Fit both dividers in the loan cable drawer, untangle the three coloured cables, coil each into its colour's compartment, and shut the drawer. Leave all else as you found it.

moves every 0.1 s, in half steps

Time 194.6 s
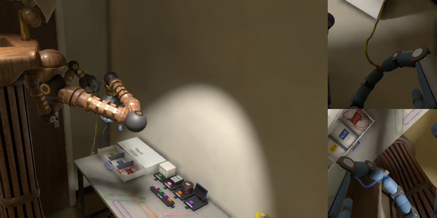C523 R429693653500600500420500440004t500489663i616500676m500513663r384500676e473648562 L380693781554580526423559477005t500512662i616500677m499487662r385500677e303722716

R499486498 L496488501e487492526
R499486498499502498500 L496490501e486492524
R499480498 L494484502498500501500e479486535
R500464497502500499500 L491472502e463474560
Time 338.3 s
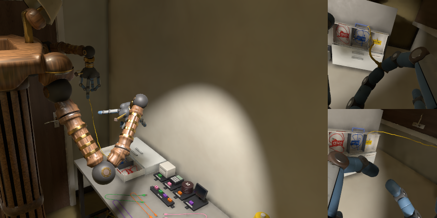C523 R447685642458569559504436577025t500478663i644500660m500522663r354500657e440700526 L380672726500600500400500492001t500512664i615500677m500491661r385500677e289609775

Lt500491492m501512491
hold
hold
hold
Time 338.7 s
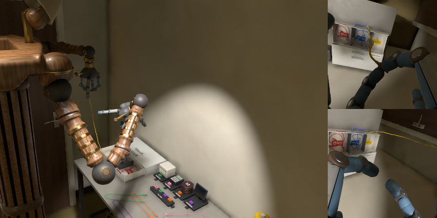C523 R447685642458569559504436577025t500478663i644500660m500522663r354500657e440700526 L380672726500600500400500492001t500512664i615500677m500491661r385500677e289609775

hold
hold
hold
hold
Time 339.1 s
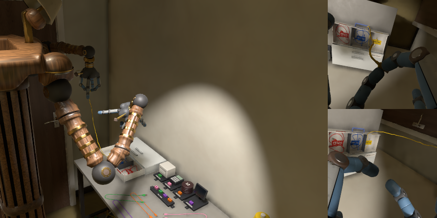C523 R447685642458569559504436577025t500478663i644500660m500522663r354500657e440700526 L380672726500600500400500492001t500512664i615500677m500491661r385500677e289609775

hold
hold
hold
hold
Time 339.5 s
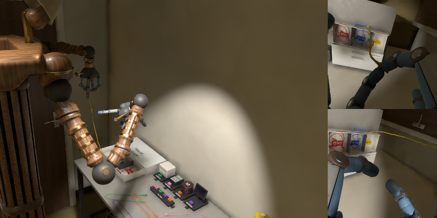C523 R447685642458569559504436577025t500478663i644500660m500522663r354500657e440700526 L380672726500600500400500492001t500512664i615500677m500491661r385500677e289609775

hold
hold
hold
hold
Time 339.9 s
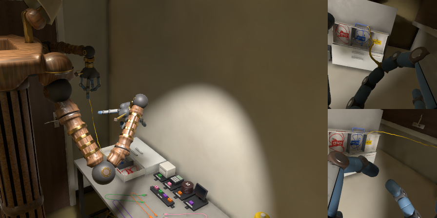C523 R447685642458569559504436577025t500478663i644500660m500522663r354500657e440700526 L380672726500600500400500492001t500512664i615500677m500491661r385500677e289609775

hold
hold
hold
hold
